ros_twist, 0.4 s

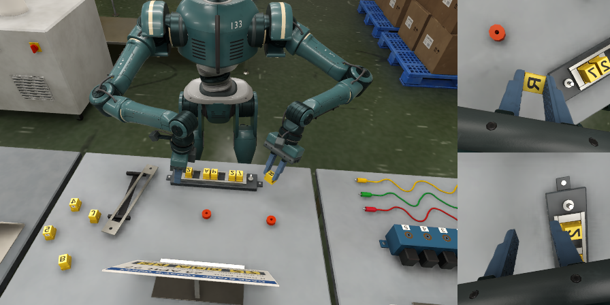R 471 -125 95, -1 -17 -99, -100 4 0, 42. L 487 169 112, 30 -31 -90, -73 -68 -1, 25. Base. Camera 1100 9 822, -71 3 -71, 2 100 2

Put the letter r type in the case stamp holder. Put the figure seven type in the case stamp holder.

right_twist: {linear: {x: 0.044, y: -0.237, z: -0.001}, angular: {x: -0.19, y: 0.01, z: 0.07}}
right_gripper: {position: 0.042}
left_twist: {linear: {x: -0.050, y: -0.129, z: 0.000}, angular: {x: 0.01, y: 0.01, z: -0.69}}
left_gripper: {position: 0.001}
cmd_vel: {linear: {x: 0.000, y: 0.000}, angular: {z: 0.000}}
